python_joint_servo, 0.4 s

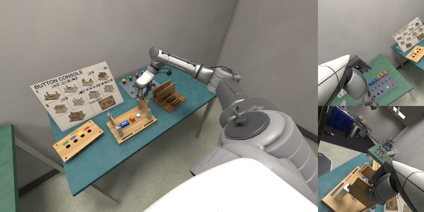R joints 41 58 -32 84 111 -81 -74, 621 -330 977, 3 16 -99, -10 98 16, 1, tips 18 44 131, 24 62 134, 5 61 133, -11 43 71. L joints -13 88 69 123 102 -105 30, 367 530 1380, 0 0 -100, -100 0 0, 104, tips 9 10 133, 25 -112 135, 7 -113 135, -11 -113 131. Torso joints 814. Base. Head -38 47. Camera 117 -48 1513, 53 -42 -73, -62 -79 0
right.servo_j([0.709, 1.013, -0.551, 1.474, 1.943, -1.410, -1.300])
right.gripper.move(0.001)
right.move_thumb(0.018, 0.044, 0.131)
right.move_index(0.024, 0.062, 0.134)
right.move_middle(0.005, 0.061, 0.133)
right.move_ring(-0.011, 0.043, 0.071)
left.servo_j([-0.233, 1.531, 1.200, 2.148, 1.777, -1.833, 0.528])
left.gripper.move(0.104)
left.move_thumb(0.009, 0.010, 0.133)
left.move_index(0.025, -0.112, 0.135)
left.move_middle(0.007, -0.113, 0.135)
left.move_ring(-0.011, -0.113, 0.131)
torso.move(0.814)
base.move(0.000, 0.000, 0.000)
head.move(-0.665, 0.821)

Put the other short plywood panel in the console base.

right.servo_j([0.713, 0.953, -0.575, 1.371, 1.924, -1.427, -1.340])
right.gripper.move(0.000)
right.move_thumb(0.020, 0.056, 0.127)
right.move_index(0.023, 0.056, 0.132)
right.move_middle(0.005, 0.056, 0.131)
right.move_ring(-0.011, 0.044, 0.071)
head.move(-0.662, 0.821)
